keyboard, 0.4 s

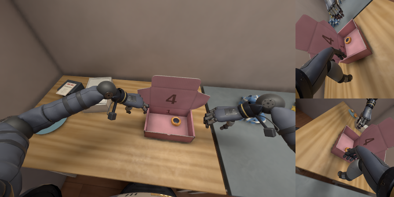R 326 527 263, 0 100 1, -98 0 21, 52, tips 15 13 124, 21 80 125, 4 81 125, -12 81 121, -27 83 109. L -57 528 351, -1 98 17, -100 1 -10, 65, tips 15 -7 124, 24 -87 126, 6 -86 125, -10 -40 66, -21 -39 60. Base. Head 3 50. Camera 655, 0 77 64, 100 0 0

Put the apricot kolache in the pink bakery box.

L> a92 f1 w8 q6
